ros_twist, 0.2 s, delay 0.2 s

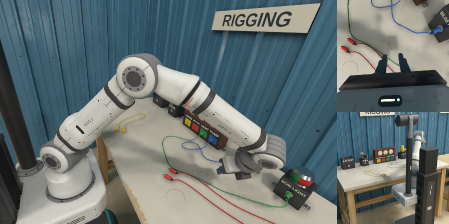R 536 -321 89, 21 48 -85, 92 -39 1, 30. Base. Camera 81 -526 497, 55 72 -42, 82 -55 13

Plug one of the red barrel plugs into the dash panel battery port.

twist: {linear: {x: -0.161, y: 0.190, z: -0.036}, angular: {x: -0.01, y: -0.04, z: 1.17}}
gripper: {position: 0.030}
cmd_vel: {linear: {x: 0.000, y: 0.000}, angular: {z: 0.00}}
